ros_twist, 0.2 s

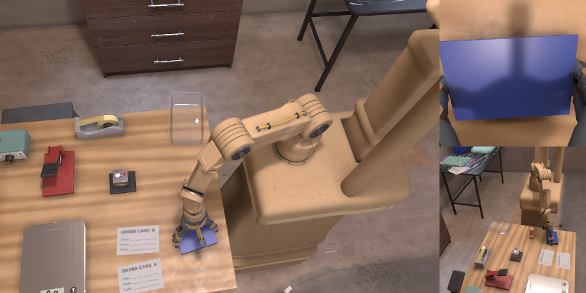R 349 160 753, -1 24 -97, 99 17 3, 106, tips 0 -63 120, 10 58 122, -10 60 123. Camera 414 444 1863, -15 -45 -88, -98 16 8

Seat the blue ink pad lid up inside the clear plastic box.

twist: {linear: {x: 0.000, y: 0.000, z: 0.000}, angular: {x: 0.00, y: 0.00, z: 0.00}}
gripper: {position: 0.093}
thumb: {thumb_x: 0.000, thumb_y: 0.064, thumb_z: 0.021}
index: {index_x: 0.000, index_y: -0.075, index_z: 0.017}
middle: {middle_x: 0.000, middle_y: -0.098, middle_z: 0.017}
